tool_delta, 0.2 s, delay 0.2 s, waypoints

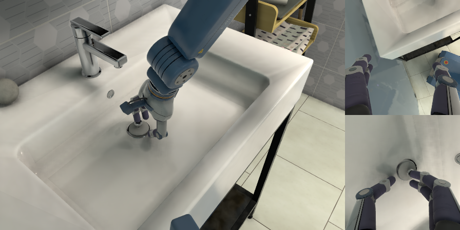R -65 547 503, -27 94 23, -52 -34 79, 30, tips 0 -24 145, 12 24 145, -12 23 146. L -12 374 87, -38 86 34, 87 21 44, 126, tips 0 75 145, 12 -74 147, -12 -74 147. Camera 580, 0 72 70, 100 1 0

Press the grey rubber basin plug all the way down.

R494493521501500500499t500500500i500497503m500499500 L498502498500500500500
